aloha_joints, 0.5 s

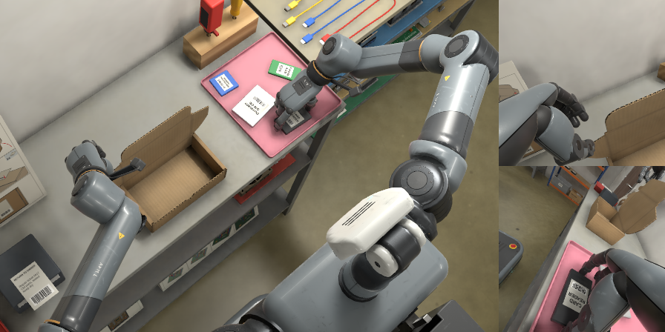R joints 70 85 -122 89 -11 40 56, 454 -343 18, 0 0 -100, 18 98 0, 56, tips 16 -3 123, 28 94 123, 6 44 75, -13 41 67. L joints 49 75 -60 127 47 -52 83, 564 128 204, 0 -34 -94, -100 -1 0, 29, tips 16 -24 123, 26 -70 125, 6 -70 124, -13 -41 67. Torso joints 734. Camera 49 386 1544, 22 -33 -92, -66 -74 11
[0.860, 1.307, -1.053, 2.214, 0.812, -0.904, 1.441, 0.31, 0.016, -0.024, 0.123, 0.026, -0.070, 0.125, 0.006, -0.070, 0.124, -0.013, -0.041, 0.067, 1.218, 1.476, -2.126, 1.562, -0.195, 0.698, 0.984, 0.58, 0.016, -0.003, 0.123, 0.028, 0.094, 0.123, 0.006, 0.044, 0.075, -0.013, 0.041, 0.067, 0.734]

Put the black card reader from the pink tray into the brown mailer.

[0.863, 1.303, -1.054, 2.209, 0.814, -0.906, 1.439, 0.31, 0.016, -0.024, 0.124, 0.026, -0.070, 0.125, 0.006, -0.070, 0.124, -0.013, -0.041, 0.067, 1.210, 1.469, -2.123, 1.554, -0.188, 0.698, 0.974, 0.40, 0.017, 0.021, 0.124, 0.026, 0.072, 0.125, 0.006, 0.044, 0.070, -0.013, 0.041, 0.062, 0.733]
